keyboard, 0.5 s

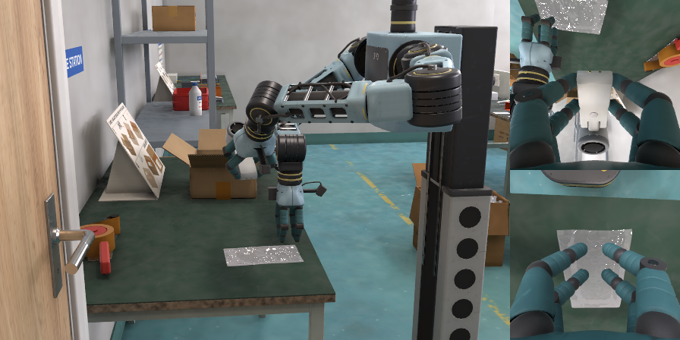R 80 527 1416, -2 100 0, 13 0 -99, 16, tips 19 -16 131, 19 16 131, -19 16 131, -19 -16 131. L -21 320 1287, -19 72 67, -96 0 -28, 30, tips 19 23 130, 19 -24 130, -19 -24 131, -19 22 131. Base. Camera 1328, 0 25 97, 100 1 0

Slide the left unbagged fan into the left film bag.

R> f22 L> x15
